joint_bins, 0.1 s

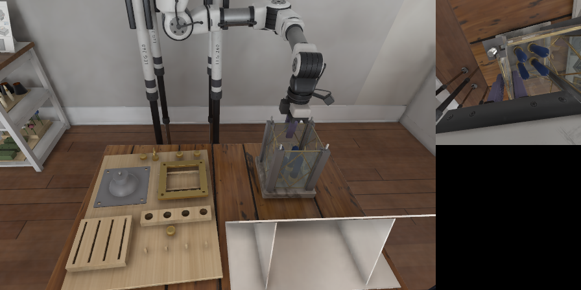R joints -97 94 94 104 87 84 -94, 593 356 161, 1 0 -100, 100 -4 1, 20. Torso joints 673. Base. Camera 1183 65 646, -74 8 -67, 8 100 3

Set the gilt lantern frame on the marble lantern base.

127 131 124 128 124 131 129 46 128 128 128 128
